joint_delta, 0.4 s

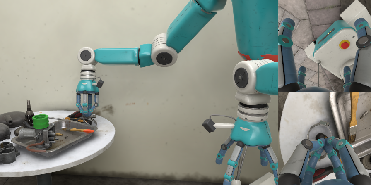R joints 12 42 42 62 52 -90 -1, 337 -668 50, 20 24 -95, 73 -69 -2, 0, tips 0 -5 122, 6 0 123, 0 5 121, -9 0 123. L joints 77 10 -92 99 -124 81 20, 288 -40 67, 0 1 -100, 0 -100 -1, 126, tips 0 73 123, 73 0 123, 0 -73 123, -73 0 123. Torso joints 114. Camera 831 261 396, -60 -76 -25, -78 62 0

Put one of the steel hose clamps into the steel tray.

R493505506522506483513500t500509495i487500492m500488493r516500491
